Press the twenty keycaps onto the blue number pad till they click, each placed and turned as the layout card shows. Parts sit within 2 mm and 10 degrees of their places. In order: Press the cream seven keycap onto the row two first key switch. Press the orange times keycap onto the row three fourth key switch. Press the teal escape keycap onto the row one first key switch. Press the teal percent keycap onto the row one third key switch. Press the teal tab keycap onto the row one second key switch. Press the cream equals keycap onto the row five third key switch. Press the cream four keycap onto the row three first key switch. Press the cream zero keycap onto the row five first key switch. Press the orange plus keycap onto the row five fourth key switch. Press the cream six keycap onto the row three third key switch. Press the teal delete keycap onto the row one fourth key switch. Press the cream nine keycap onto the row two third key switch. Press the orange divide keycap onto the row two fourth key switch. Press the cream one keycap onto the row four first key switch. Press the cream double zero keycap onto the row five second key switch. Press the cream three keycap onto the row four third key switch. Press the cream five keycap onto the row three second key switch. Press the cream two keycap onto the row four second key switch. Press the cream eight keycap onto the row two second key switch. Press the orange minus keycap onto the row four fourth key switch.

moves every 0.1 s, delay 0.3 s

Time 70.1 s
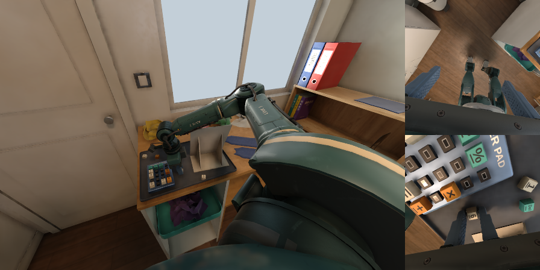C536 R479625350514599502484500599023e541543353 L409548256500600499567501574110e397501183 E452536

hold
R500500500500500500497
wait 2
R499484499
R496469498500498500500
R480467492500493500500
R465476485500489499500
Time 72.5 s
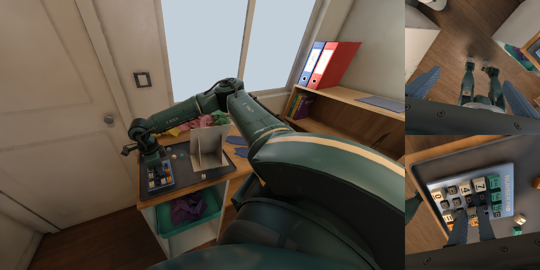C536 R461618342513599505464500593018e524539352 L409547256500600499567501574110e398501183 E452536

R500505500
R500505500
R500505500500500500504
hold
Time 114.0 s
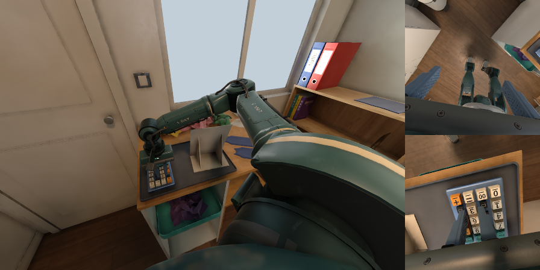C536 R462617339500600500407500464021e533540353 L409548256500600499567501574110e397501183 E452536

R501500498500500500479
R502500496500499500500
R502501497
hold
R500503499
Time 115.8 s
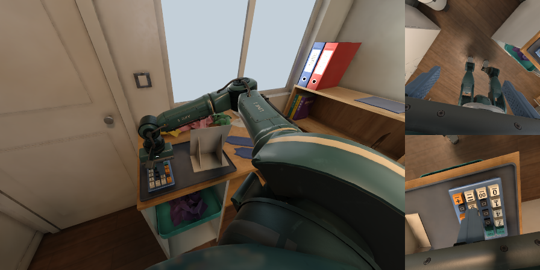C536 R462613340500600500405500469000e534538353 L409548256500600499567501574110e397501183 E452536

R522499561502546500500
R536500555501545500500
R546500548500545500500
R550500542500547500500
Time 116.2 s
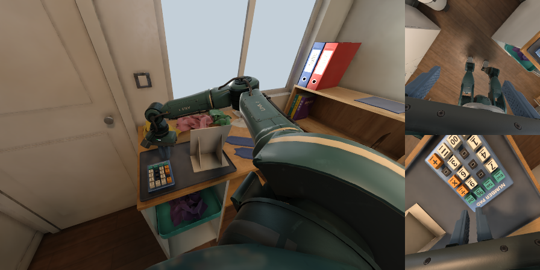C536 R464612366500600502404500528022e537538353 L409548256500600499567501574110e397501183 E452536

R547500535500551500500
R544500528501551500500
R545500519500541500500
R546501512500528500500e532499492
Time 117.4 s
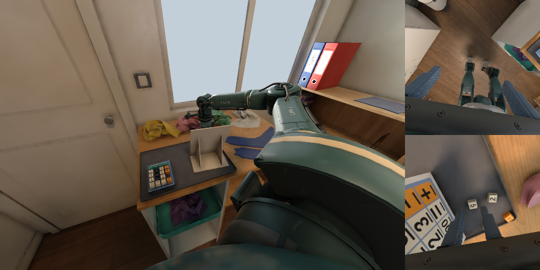C536 R506616393500600500490500599030e564542349 L409548256500600499567501574110e397501183 E452536

R499521501
R500523500
R500518500
R500511500
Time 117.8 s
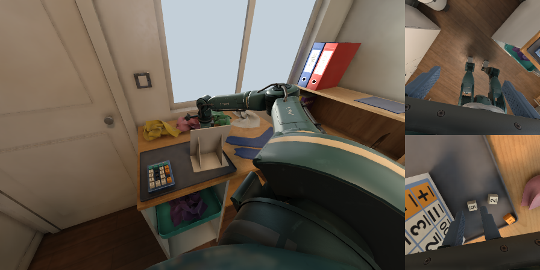C536 R505621393500600500490500599024e562543349 L409548256500600499567501574110e397501183 E452536

hold
R500501500
R500500500500500500492
hold
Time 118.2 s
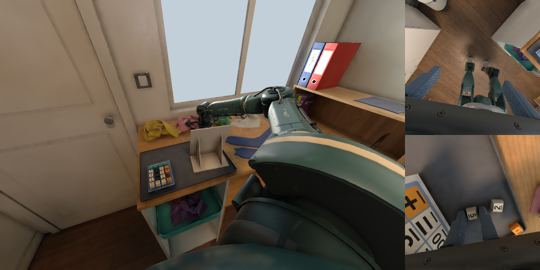C536 R505626393500600500490500599024e561545350 L409548256500600499567501574110e397501183 E452536

hold
R500500500500500500497
hold
hold
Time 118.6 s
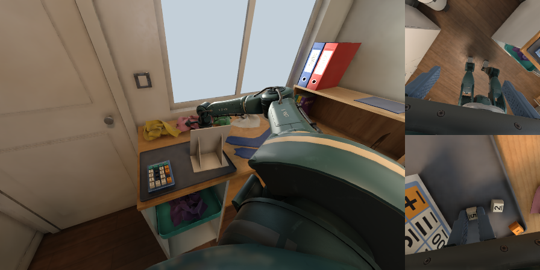C536 R505626393500600500490500599018e561545350 L409548256500600499567501574110e397501183 E452536

R500486500
R498472499
R490467496500499501500
R479473492500497500500
R461484485500495500500
R446494477500494499500e466492508
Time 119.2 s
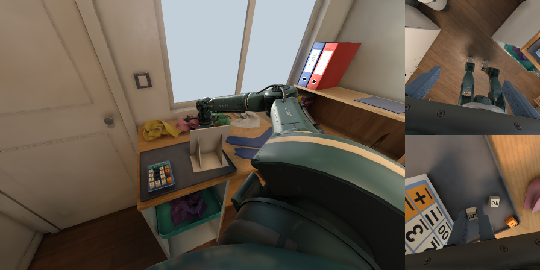C536 R503615392499600500489500599018e563542349 L409548256500600499567501574110e397501183 E452536

R440499471500493499500e458492508
R441499468500493500500e457494506
R447500461500494501500
R452500454500494501500
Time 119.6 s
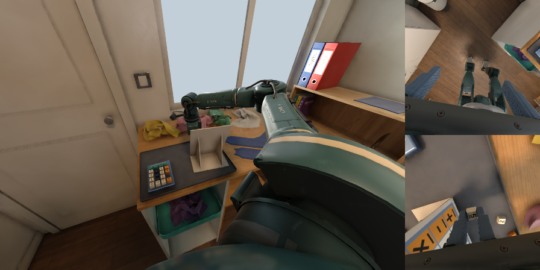C536 R484613383501600500481500598018e550539352 L409548256500600499567501574110e397501183 E452536

R459501448500493500500
R465500444500493500500
R473500444500493500500e475493497
R481501449500494500500e479494497
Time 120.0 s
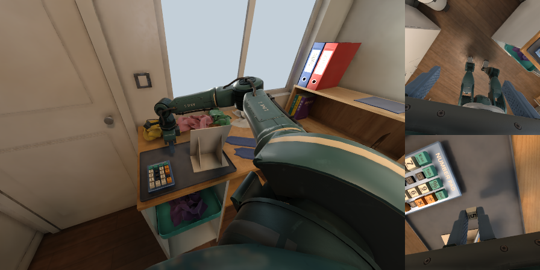C536 R463613364500600500471500596018e535538353 L409548256500600499567501574110e397501183 E452536

R491505462
R500509477
R503508490499500500500
R501505498
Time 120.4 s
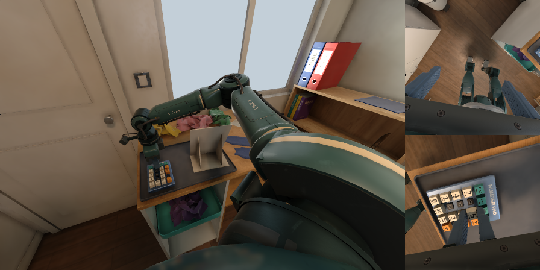C536 R455614342501600501464499593018e526536352 L409548256500600499567501574110e398501183 E452536

hold
hold
R500500500
hold
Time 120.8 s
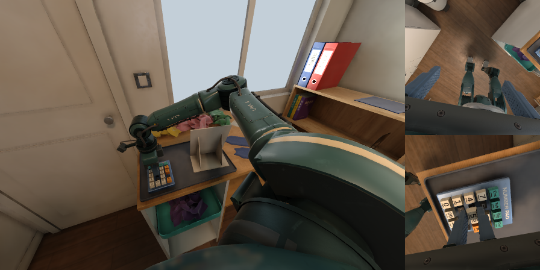C536 R455616341501600500464500593018e526538352 L409548256500600499567501574110e397501183 E452536

R500501500
R500504500
R500507500
R501507500
R501505500
R500504500
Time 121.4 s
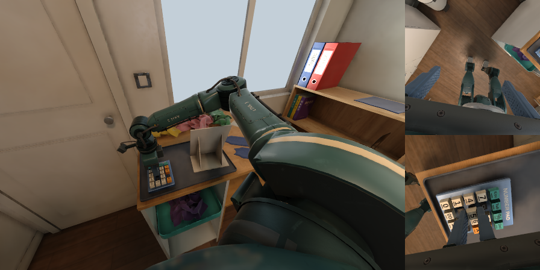C536 R455617341501600500464500593018e525538352 L409548256500600499567501574110e397501183 E452536

R500504500500500500492
R500505500
R500505500
R500505500
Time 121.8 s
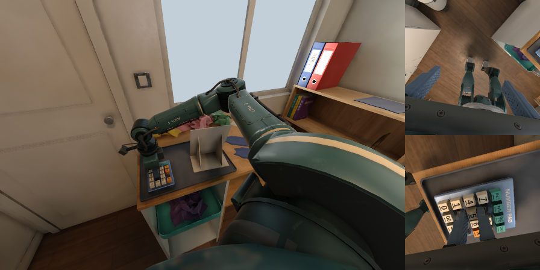C536 R455619341501600500464500593018e525539352 L409548256500600499567501574110e397501183 E452536

R500504500
R500504500
hold
hold
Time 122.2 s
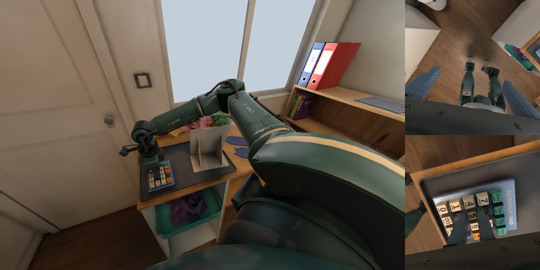C536 R455620341500600500464500593018e525540352 L409548256500600499567501574110e397501183 E452536

R500502500
R500501500500500500515
R500500500500500500512
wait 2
R500499500
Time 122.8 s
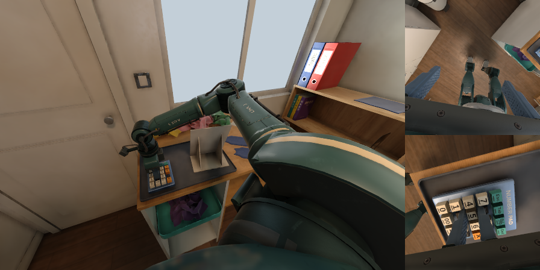C536 R455620341500600500464500593029e525540352 L409548256500600499567501574110e397501183 E452536

R500489500
R501480503500499500500
R508480515500492500500
R516488530499484500500
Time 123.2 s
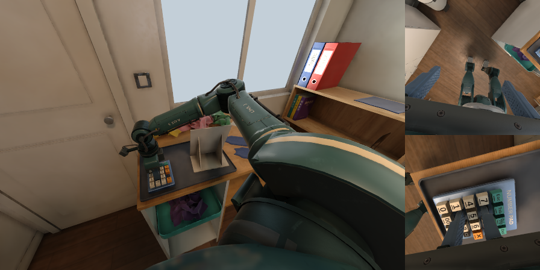C536 R455619340500600500464500593030e526539352 L409548256500600499567501574110e397501183 E452536

R523494546499477500500
R528497556500472500500e529500501
R531499559500470500500e526500500
R531499559500469500500
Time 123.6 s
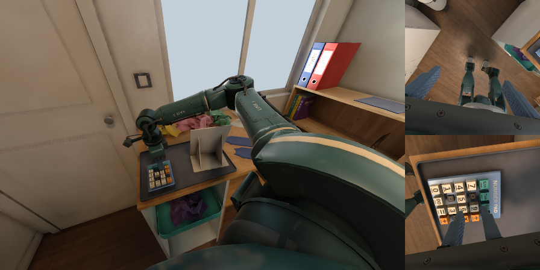C536 R461613352500600500445500584030e534538353 L409548256500600499567501574110e397501183 E452536

R533500560500469500500
R534501558500470500500
R539501554500474499500
R544500549501477499500
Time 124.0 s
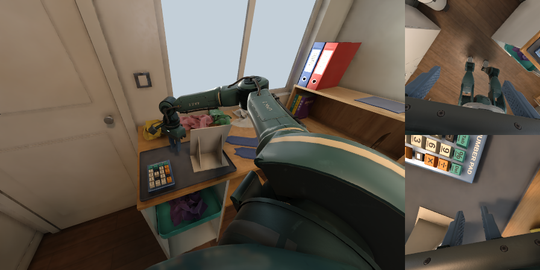C536 R474612378500600500414500552030e543539353 L409547256500600499567501574110e397501183 E452536

R549500538501483500500
R549501528500489500500
R537506517500493500500
R520511509
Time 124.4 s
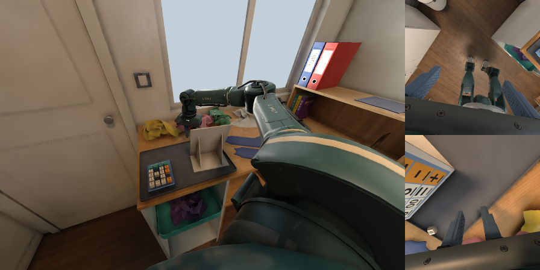C536 R493612398500600500402500521030e550542352 L409547256500600499567501574110e398501183 E452536

R508510504e502500499
R502506501
hold
hold
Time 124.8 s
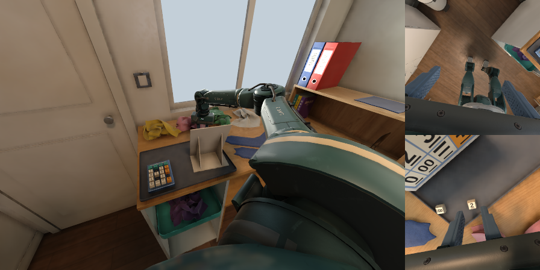C536 R504616404500600500401500515030e555543351 L409548256500600499567501574110e397501183 E452536

hold
R500510500500499500494
R500520500
R500523500
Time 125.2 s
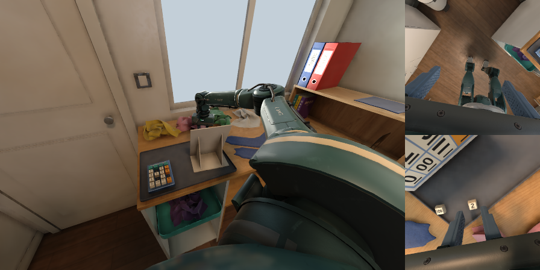C536 R503616404500600500401500515030e554543352 L409548256500600499567501574110e397501183 E452536

R500518500
R500511500
R500504500
hold
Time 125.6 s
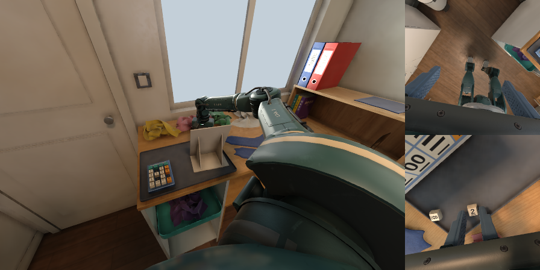C536 R503625404500600500401500515024e553546352 L409548256500600499567501574110e397501183 E452536

R500500500501500501492
hold
R500500500500500500500
hold
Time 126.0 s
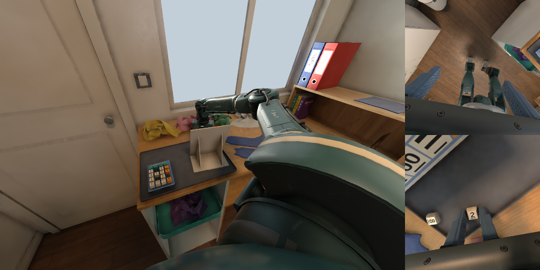C536 R503626404499600500401499515018e553547352 L409548256500600499567501574110e397501183 E452536

hold
R500500500500500500497
hold
hold
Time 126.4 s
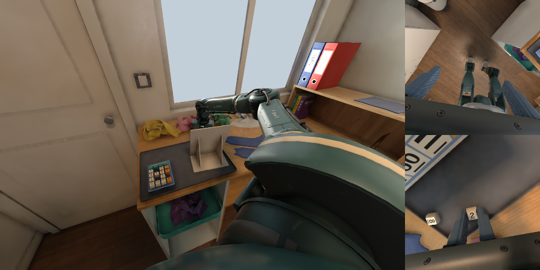C536 R503626404500600500401500515018e553547352 L409548256500600499567501574110e397501183 E452536

R500485500
R498471499500502500500
R488467498500509500500
R475473495500519500500
R456483489499534500500
R442493482499547500500e461492504
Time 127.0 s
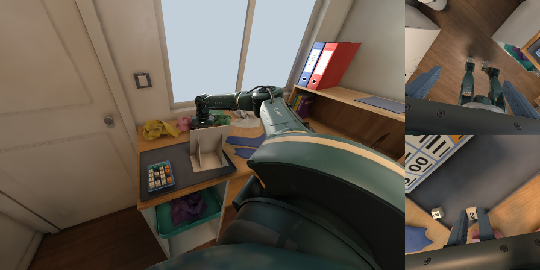C536 R501616403499600500402499520018e554544352 L409548256500600499567501574110e397501183 E452536

R438499471498553502500
R443500463498554504500
R452501458498552503500
R460501457499550501500
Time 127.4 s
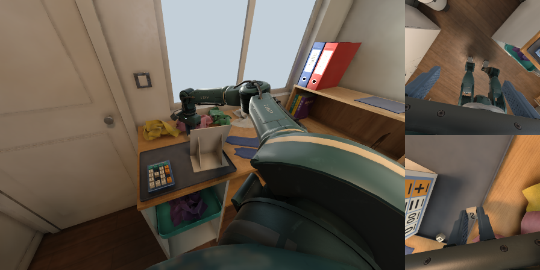C536 R480612396499600499431500573018e541540353 L409548256500600499567501574110e398501183 E452536

R467501457500548499500
R472501455500547497500e478491498
R478500452499548496500e478489497
R486500448499548497500e486489497
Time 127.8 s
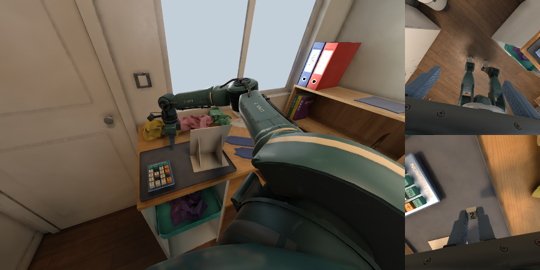C536 R462612377496600500498500600018e533539353 L409548256500600499567501574110e397501183 E452536

R493500445499547498500
R500500442500547500500
R504501444500544500500
R505504457500533501500
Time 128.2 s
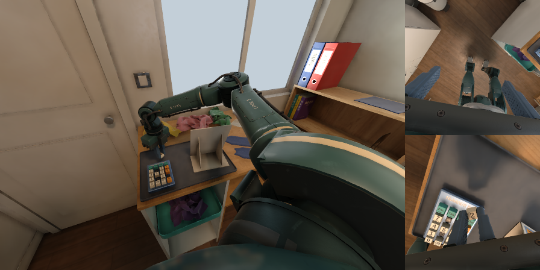C536 R455612352501600500569500573018e526534352 L409548256500600499567501574110e397501183 E452536

R503507472500522501500
R502508487500511500500
R501506496
hold
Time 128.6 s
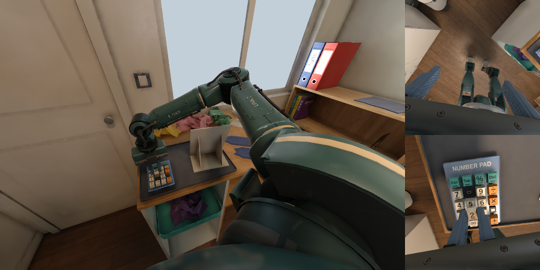C536 R457614336500600500592500539018e526532351 L409548256500600499567501574110e397501183 E452536

hold
hold
R500503500499500500500
R500505500
R500506500
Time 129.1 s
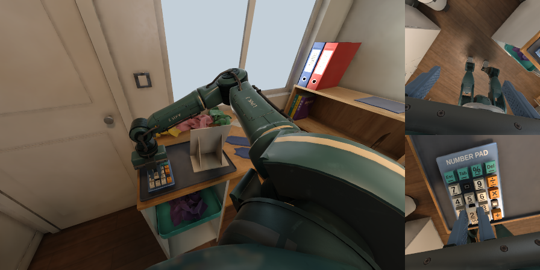C536 R457615335500600500593500537018e525533351 L409548256500600499567501574110e397501183 E452536

R500505500
R500504500
R500502500
R500501500
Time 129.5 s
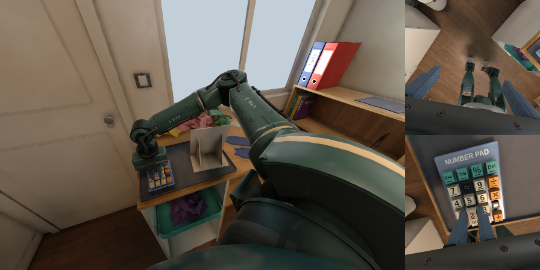C536 R457618335500600499593500536018e525534352 L409548256500600499567501574110e397501183 E452536

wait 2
R500501500500500500503
hold
R499500500
R499497499
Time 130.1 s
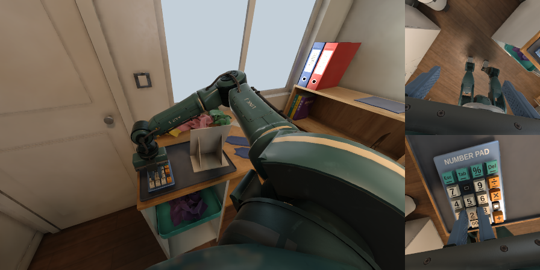C536 R457618336500600499593500536020e525534352 L409548256500600499567501574110e397501183 E452536

R499496499
R500497500
hold
hold
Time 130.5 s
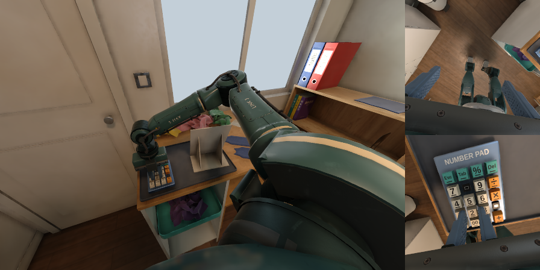C536 R457617335500600499593500537021e525534352 L409548256500600499567501574110e397501183 E452536

hold
R500500500500500500479
R500501500500499500500
hold
hold
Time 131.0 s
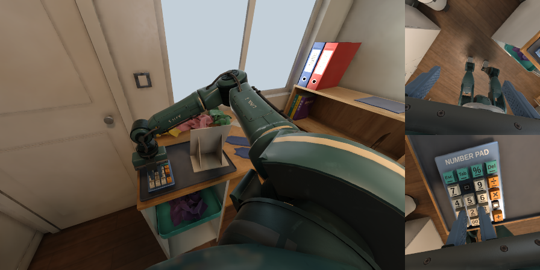C536 R457617335500600499593500537020e525534352 L409548256500600499567501574110e397501183 E452536

R500502500
R500505500
R500506500
R500505500
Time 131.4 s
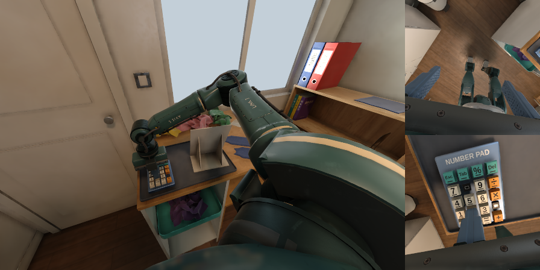C536 R457617335500600499593500537000e525534352 L409548256500600499567501574110e397501183 E452536

hold
hold
R500500500e498495499
R500495500e500493499
R500488503500498500500e505494500
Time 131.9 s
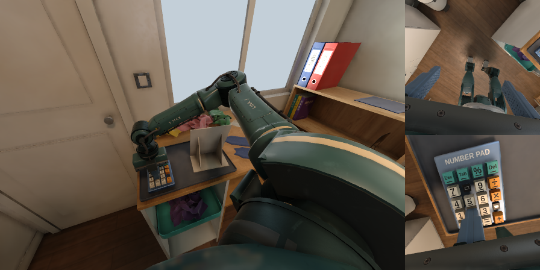C536 R457618336500600499593500537000e525534352 L409548256500600499567501574110e397501183 E452536

R502484509499495500500
R503487528497484498500
R505494547495473497530
R509499560495465496500
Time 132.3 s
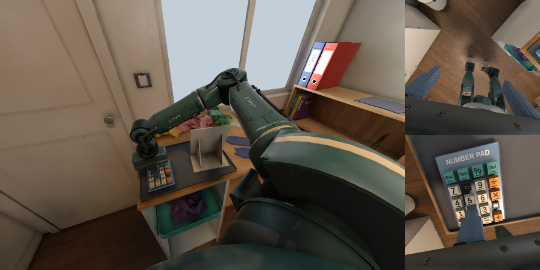C536 R458614337500600499591500540000e527532352 L409548256500600499567501574110e397501183 E452536

R515500564496460496500
R527500560498455497500
R538499555500451500500
R549499545501450503500e541502502
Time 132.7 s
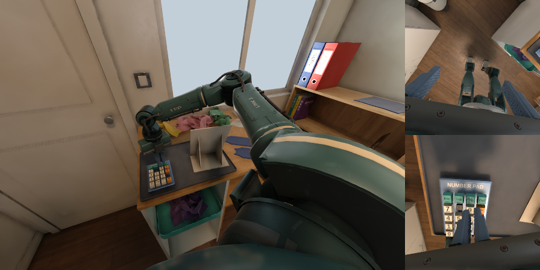C536 R460612357506600494569500573017e528536352 L409548256500600499567501574110e397501183 E452536

R555498538501449505500e552501499
R556496534500448505500e552503496
R553494533499448503500e545504493
R551493533499449502500e535502493
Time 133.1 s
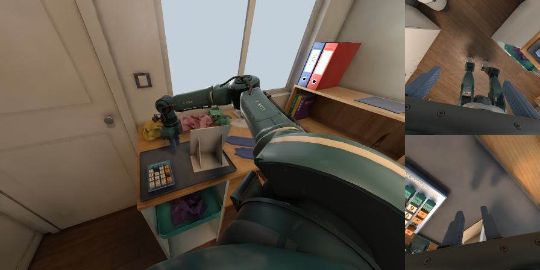C536 R480612380506600500495500600030e544537353 L409548256500600499567501574110e397501183 E452536

R549493532499450501500e530503492
R550497527499451501500
R551504520498453500500
R542512511499463500500
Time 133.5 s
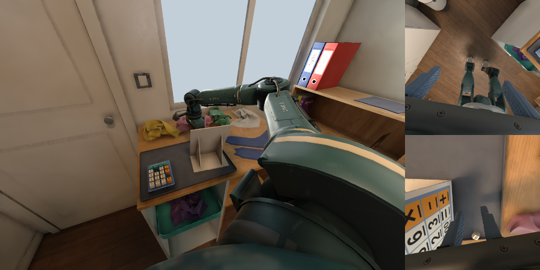C536 R500610393502600502436500577030e561539350 L409548256500600499567501574110e397501183 E452536

R528519502499477500500
R514518498499489500500
R504511499
R500504500
